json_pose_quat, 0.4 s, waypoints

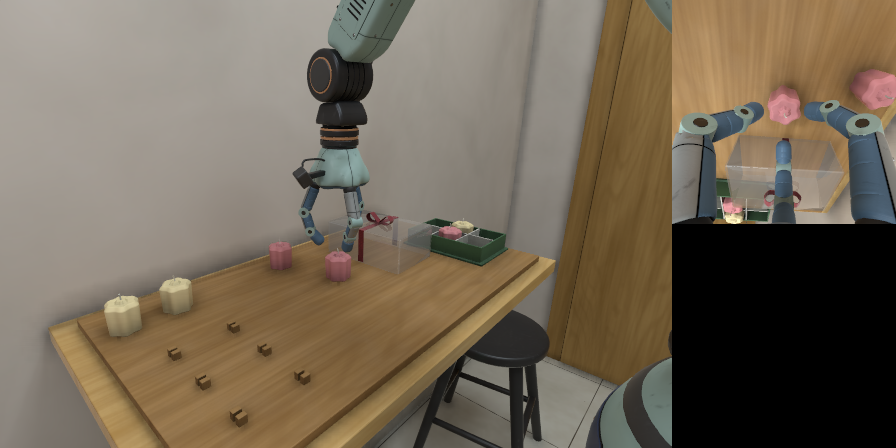R 450 -9 866, 1 0 -100, 95 -31 1, 47, tips 0 -32 146, 27 16 147, -28 16 147. Base. Camera -7 412 1086, 71 -64 -30, -67 -74 0
{"arm": {"position": [0.450, -0.009, 0.866], "rotation": [0.003, 0.809, 0.588, 0.005], "gripper": 0.047, "thumb": [0.000, -0.032, 0.146], "index": [0.027, 0.016, 0.147], "middle": [-0.028, 0.016, 0.147]}, "base": [0.000, 0.000, 0.000]}

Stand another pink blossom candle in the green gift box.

{"arm": {"position": [0.451, -0.010, 0.835], "rotation": [0.003, 0.859, 0.512, 0.004], "gripper": 0.055, "thumb": [0.000, -0.036, 0.146], "index": [0.031, 0.018, 0.147], "middle": [-0.031, 0.018, 0.147]}}
